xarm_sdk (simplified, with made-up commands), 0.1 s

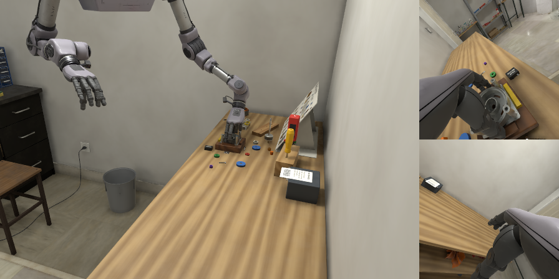R 323 -291 341, 35 -8 -93, 93 13 34, 96, tips 15 -12 123, 26 105 124, 5 106 125, -16 106 122, -40 102 103. L 339 364 57, -1 0 -100, -49 87 0, 87, tips 15 3 125, 25 -99 126, 5 -100 125, -12 -42 56, -27 -39 51. Base. Camera 1273 -666 658, -66 63 -41, 68 73 3
right.set_servo_cartesian([322.5, -291.1, 341.0, 160.2, 6.7, 95.6])
right.set_gripper_position(850)
right.move_thumb(15.0, -12.0, 123.1)
right.move_index(25.9, 105.4, 124.4)
right.move_middle(5.0, 106.3, 125.3)
right.move_ring(-16.1, 106.2, 121.7)
right.move_little(-39.7, 102.0, 103.2)
left.set_servo_cartesian([338.9, 363.5, 56.9, 179.9, -0.7, -150.5])
left.set_gripper_position(767)
left.move_thumb(14.6, 2.6, 124.8)
left.move_index(25.2, -98.5, 125.7)
left.move_middle(5.0, -99.5, 125.2)
left.move_ring(-11.7, -42.0, 56.0)
left.move_little(-27.5, -39.0, 51.2)
base.move(0.0, 0.0, 0.0)

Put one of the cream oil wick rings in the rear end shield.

left.set_servo_cartesian([338.9, 363.5, 57.9, 179.9, -0.7, -150.5])
left.set_gripper_position(765)
left.move_thumb(14.6, 2.6, 123.8)
left.move_index(25.2, -97.5, 125.7)
left.move_middle(5.0, -97.5, 125.2)
left.move_ring(-11.7, -40.0, 66.0)
left.move_little(-27.5, -38.0, 59.2)
